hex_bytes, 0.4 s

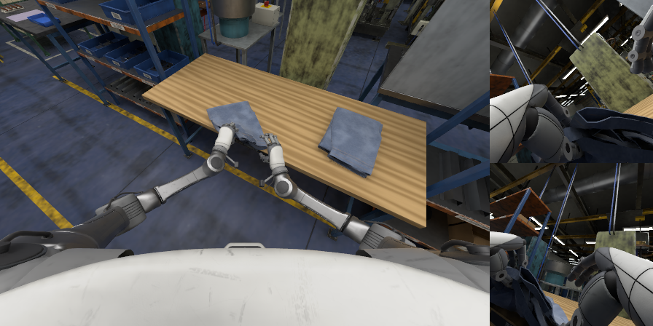R 80 603 478, -39 49 78, 13 -81 57, 69, tips 12 8 134, 25 94 136, 6 93 136, -11 94 132. L -48 593 565, 23 57 79, -15 82 -55, 9, tips 15 -31 135, 25 -55 136, 7 -56 137, -11 -52 132. Base. Head 0 57. Camera 693, 0 84 54, 100 0 0

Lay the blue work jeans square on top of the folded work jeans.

82E7E78737B580D81E4757FA7E4800800812800800812800800812800800800800800800800FFF800800800800800800800800800800800800800800800800800
